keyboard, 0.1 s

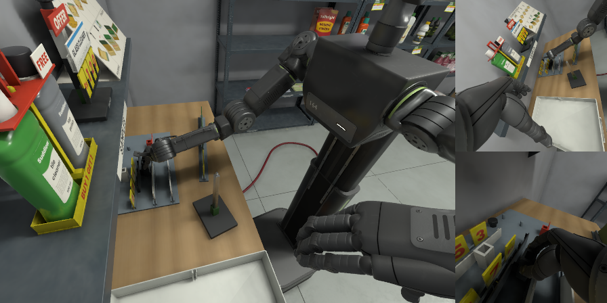R -287 686 609, -42 90 -11, -25 -1 97, 20, tips 13 22 105, 20 55 106, 6 55 106, -9 34 54, -18 33 50. L 146 225 81, 0 100 -1, 85 0 -53, 81, tips 13 10 103, 18 -89 104, 3 -90 105, -11 -90 102, -24 -88 86. Base. Camera 1609, 5 70 72, 100 -7 0

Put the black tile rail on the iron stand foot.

R> r2 x16
